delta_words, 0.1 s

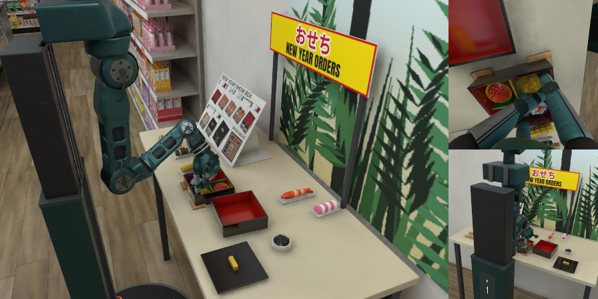R -73 765 1056, -1 100 0, -91 -1 42, 57, tips 0 35 135, 31 18 164, -34 20 164. Base. Camera 810, -1 49 87, 100 2 0

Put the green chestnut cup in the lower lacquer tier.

R right 0 open 2t500500501i502501500m498501500
